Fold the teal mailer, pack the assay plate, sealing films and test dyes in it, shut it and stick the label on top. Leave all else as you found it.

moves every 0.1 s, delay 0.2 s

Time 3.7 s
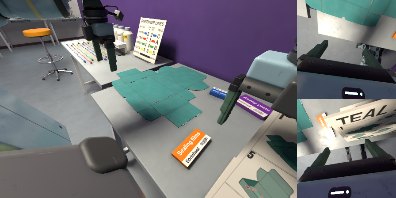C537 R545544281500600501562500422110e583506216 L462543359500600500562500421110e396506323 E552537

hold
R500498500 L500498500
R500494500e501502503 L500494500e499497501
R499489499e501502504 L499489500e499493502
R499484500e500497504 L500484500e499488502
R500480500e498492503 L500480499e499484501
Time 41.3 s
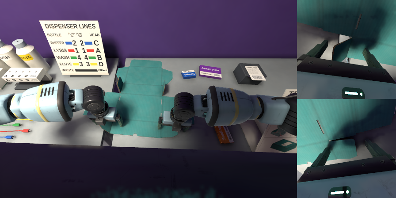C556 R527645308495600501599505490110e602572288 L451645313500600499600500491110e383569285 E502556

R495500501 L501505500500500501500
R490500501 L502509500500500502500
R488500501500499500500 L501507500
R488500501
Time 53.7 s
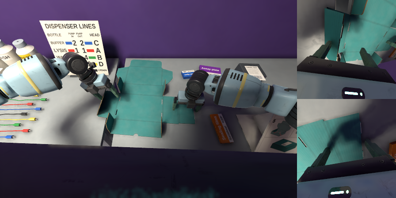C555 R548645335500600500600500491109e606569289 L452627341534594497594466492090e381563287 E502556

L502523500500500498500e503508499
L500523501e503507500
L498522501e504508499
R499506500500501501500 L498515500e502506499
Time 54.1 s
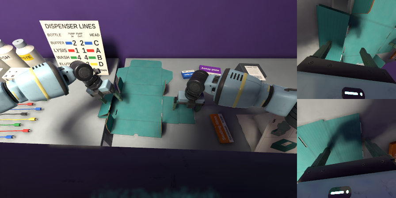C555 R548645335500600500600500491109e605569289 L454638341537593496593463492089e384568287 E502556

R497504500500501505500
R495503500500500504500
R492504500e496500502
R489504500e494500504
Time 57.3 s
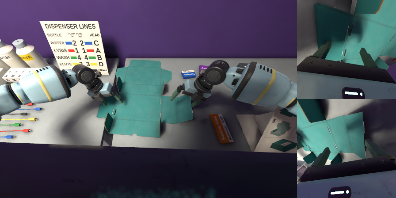C556 R542630335471596502595529492110e614565283 L453640341536593497593464492089e385569287 E502556

R510524500499500485500
R506523501499500487500
R502521500499500492500
R499518500500500496500e490504505
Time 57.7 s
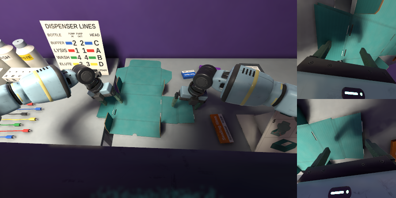C556 R546639335490600501599510492109e610567286 L453640341536593497593464492089e385569287 E502556

R499511500500500498500e494501504
hold
hold
hold
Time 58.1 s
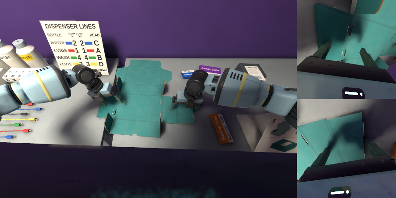C556 R546645335497600500600503492109e605568289 L453640341536593497593464492089e385569287 E502556

R499502501
R497504501500501500500
R495503501
R493501500
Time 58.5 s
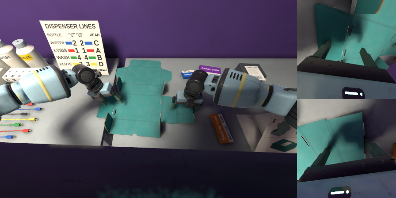C556 R546646335497600500600504492109e605568289 L453640341536593497593464492089e385569287 E502556

R494499500499500497500
R497497500499500493500
R496494501500500492500
R495492501500500494500
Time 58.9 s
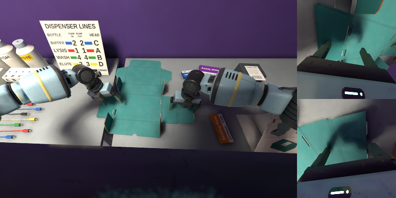C556 R544645335501600500600499491110e603569290 L453640341535593497593464492089e385569287 E502556

R494489501500500499500
R493487501500500503500
R492484501500500507500
R491482501500499509500
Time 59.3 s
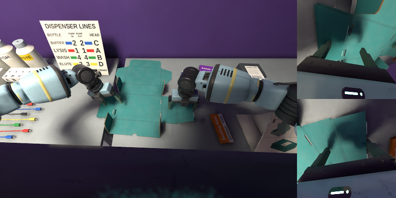C556 R543641335507600500599493491110e599567293 L453640341536593497593464492089e385569287 E502556

R492483501501499513500
R493485501502500517500
R495487501502500519500
R496488501501500519500
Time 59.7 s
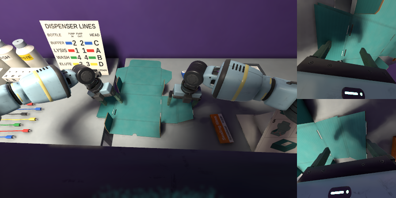C556 R540634335492600501599508491110e604565291 L453640341536593497593464492089e385569287 E502556

R496489501501500518500e519501485
R495489501501500515500
R488489501
R480491502500500500492
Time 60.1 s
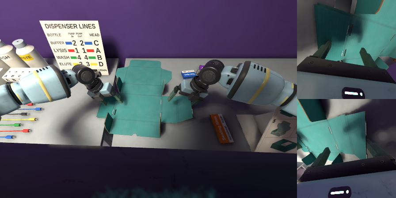C556 R538628335466594503594534492110e613566284 L453640341536593497593464492089e385569287 E502556

R476495503500500496500
R475500503499500496490
R476505503500500497500
R477509502500500499497
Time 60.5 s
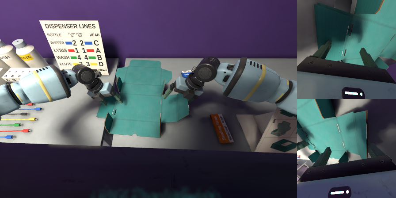C556 R530625336465594503593535492095e610566286 L453640341536593497593464492089e385569287 E502556

R481515501500500502500
R488520501500501504500
R495523501
R495525500e496510498
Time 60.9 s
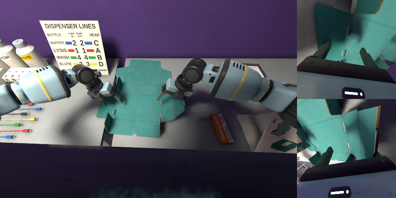C556 R522630337466594503594534492090e603568290 L453640341536593497593464492089e385569287 E502556

R492528500500500503500 L504505499
R492525500
R492516499 L506504499499501496500
L507504498
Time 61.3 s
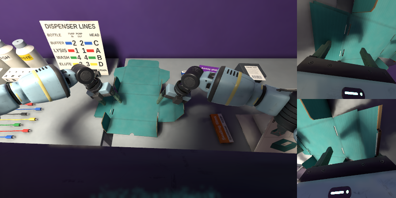C555 R523639337466594503594534491092e601572290 L451640342534594497594466493090e384569287 E502556

hold
hold
R492501500
hold
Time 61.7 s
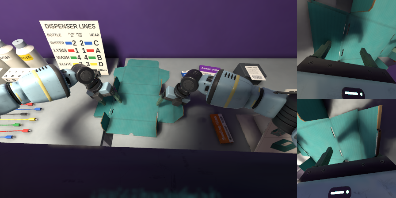C556 R523641337466594503594534491091e601573289 L452640342534594497594466492090e384569287 E502556

R494500500500499503504
R501498499
R514497498500499501512
R528496497500500494500 L503506499
R534495497499500489500 L502507500
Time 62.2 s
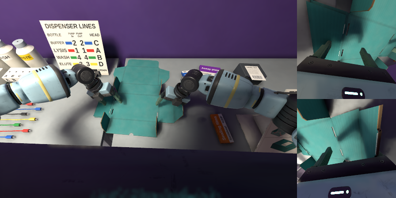C556 R523640337464593503593536492095e602573288 L452640341535594497593465492090e385569287 E502556

R523488499499500489500 L500508500
R508481501499500493500e501484506
R495478502499500499500
R487479502500500503500
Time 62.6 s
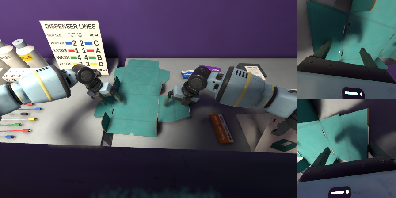C555 R535637336476597503597524492108e607569287 L452641342535593496593464492089e385569287 E502556

R482483502500500505500
R479487503500500506489
R477493503500500506500
R476498503500500505486
